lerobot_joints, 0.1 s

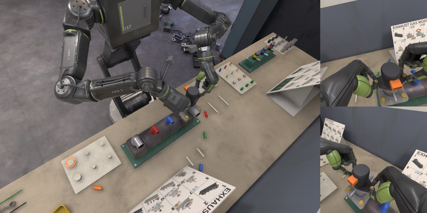R joints 63 36 -58 102 65 -65 48, 522 -42 212, -14 42 -90, 95 31 0, 1, tips 15 35 124, 16 59 125, 7 43 70, -10 41 62, -21 40 56. L joints 64 37 -63 114 42 -78 87, 520 60 211, 8 -43 -90, -99 -17 0, 1, tips 15 -35 124, 16 -58 125, 7 -44 71, -10 -40 63, -21 -39 56. Torso joints 444. Base. Camera 769 -378 821, -40 35 -85, 58 81 6
{"right_j1.pos": 63.4, "right_j2.pos": 36.1, "right_j3.pos": -57.7, "right_j4.pos": 102.0, "right_j5.pos": 65.4, "right_j6.pos": -65.0, "right_j7.pos": 47.6, "right_grip.pos": 1, "right_thumb_x.pos": 15.1, "right_thumb_y.pos": 35.3, "right_thumb_z.pos": 123.8, "right_index_x.pos": 16.2, "right_index_y.pos": 59.5, "right_index_z.pos": 124.7, "right_middle_x.pos": 6.6, "right_middle_y.pos": 43.3, "right_middle_z.pos": 69.7, "right_ring_x.pos": -9.5, "right_ring_y.pos": 40.5, "right_ring_z.pos": 62.0, "right_little_x.pos": -20.8, "right_little_y.pos": 39.8, "right_little_z.pos": 55.8, "left_j1.pos": 64.5, "left_j2.pos": 36.7, "left_j3.pos": -62.7, "left_j4.pos": 113.9, "left_j5.pos": 42.2, "left_j6.pos": -78.3, "left_j7.pos": 86.6, "left_grip.pos": 2, "left_thumb_x.pos": 15.2, "left_thumb_y.pos": -34.8, "left_thumb_z.pos": 123.7, "left_index_x.pos": 16.3, "left_index_y.pos": -58.4, "left_index_z.pos": 125.3, "left_middle_x.pos": 6.7, "left_middle_y.pos": -44.1, "left_middle_z.pos": 70.7, "left_ring_x.pos": -9.9, "left_ring_y.pos": -40.3, "left_ring_z.pos": 62.6, "left_little_x.pos": -21.1, "left_little_y.pos": -39.5, "left_little_z.pos": 56.2, "t1.pos": 443.8, "forward.pos": 0.0, "left.pos": 0.0, "turn_left.pos": 0.0}

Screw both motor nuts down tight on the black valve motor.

{"right_j1.pos": 62.9, "right_j2.pos": 35.7, "right_j3.pos": -58.6, "right_j4.pos": 106.7, "right_j5.pos": 55.4, "right_j6.pos": -69.2, "right_j7.pos": 62.9, "right_grip.pos": 0, "right_thumb_x.pos": 15.7, "right_thumb_y.pos": 41.3, "right_thumb_z.pos": 122.2, "right_index_x.pos": 16.7, "right_index_y.pos": 55.0, "right_index_z.pos": 123.6, "right_middle_x.pos": 6.6, "right_middle_y.pos": 43.3, "right_middle_z.pos": 66.7, "right_ring_x.pos": -9.5, "right_ring_y.pos": 40.5, "right_ring_z.pos": 59.4, "right_little_x.pos": -20.2, "right_little_y.pos": 39.8, "right_little_z.pos": 54.6, "left_j1.pos": 64.6, "left_j2.pos": 38.8, "left_j3.pos": -61.9, "left_j4.pos": 110.8, "left_j5.pos": 50.3, "left_j6.pos": -70.3, "left_j7.pos": 73.6, "left_grip.pos": 0, "left_thumb_x.pos": 16.0, "left_thumb_y.pos": -41.9, "left_thumb_z.pos": 121.6, "left_index_x.pos": 17.4, "left_index_y.pos": -50.3, "left_index_z.pos": 122.8, "left_middle_x.pos": 6.7, "left_middle_y.pos": -44.1, "left_middle_z.pos": 68.5, "left_ring_x.pos": -9.9, "left_ring_y.pos": -40.3, "left_ring_z.pos": 59.9, "left_little_x.pos": -20.6, "left_little_y.pos": -40.1, "left_little_z.pos": 54.2, "t1.pos": 443.8, "forward.pos": 0.0, "left.pos": 0.0, "turn_left.pos": 0.0}
